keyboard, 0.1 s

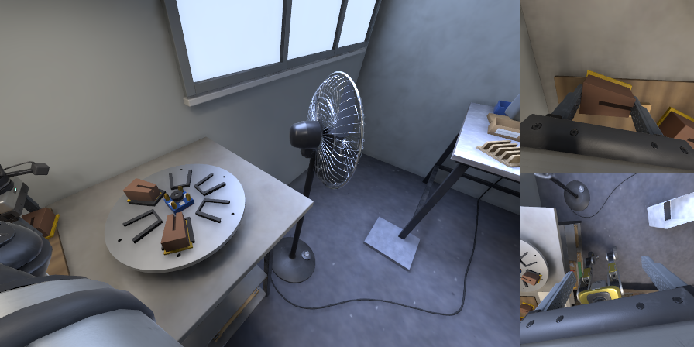R 289 65 141, 0 100 0, 88 0 -47, 110. L -587 428 299, 1 100 0, 58 0 -81, 73. Base. Head 28 41. Camera 1351, 0 65 76, 100 0 0

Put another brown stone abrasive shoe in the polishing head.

L> d9 r12 s2 q2 x10
